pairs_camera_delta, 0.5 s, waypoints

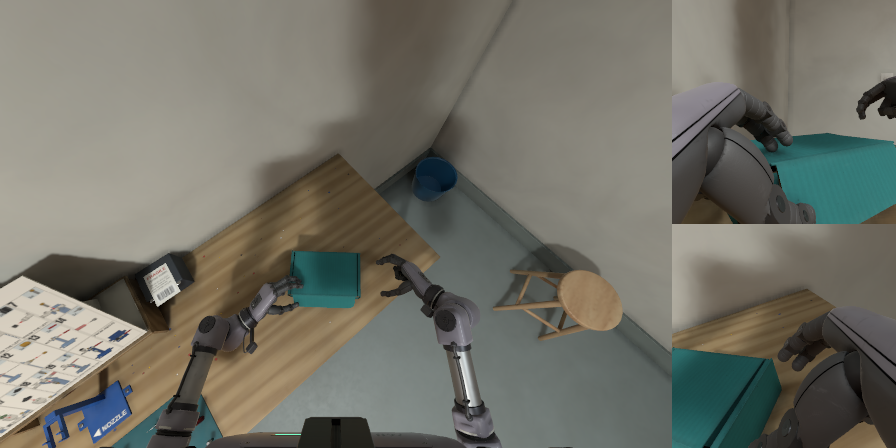R 143 162 720, -74 24 63, -4 -95 31, 77, tips 15 1 125, 25 92 125, 5 93 125, -11 40 66, -27 38 60. L -124 222 748, 83 -1 56, -18 94 28, 59, tips 15 -9 124, 24 -81 125, 5 -86 126, -11 -40 66, -27 -37 59. Base. Head 0 69. Camera 851, 0 -36 -93

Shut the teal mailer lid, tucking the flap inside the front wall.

R: position x=-35 y=+5 z=+16 rotation rx=+0.1 ry=+0.8 rz=+2.1 grip=+1 thumb thumb_x=-1 thumb_y=+1 thumb_z=-1 index index_x=+0 index_y=+0 index_z=+0 middle middle_x=+0 middle_y=+0 middle_z=+0 ring ring_x=+0 ring_y=+0 ring_z=+0 little little_x=+0 little_y=+0 little_z=+0 | L: position x=+0 y=-2 z=-25 rotation rx=+7.7 ry=+3.7 rz=-2.0 grip=-12 thumb thumb_x=-1 thumb_y=-2 thumb_z=+0 index index_x=+0 index_y=-3 index_z=+0 middle middle_x=+0 middle_y=+20 middle_z=-5 ring ring_x=+0 ring_y=+0 ring_z=+0 little little_x=+0 little_y=+0 little_z=+0 | base forward=+0 left=+0 turn_left=+0.0 | head pan=-0.1 tilt=+0.0
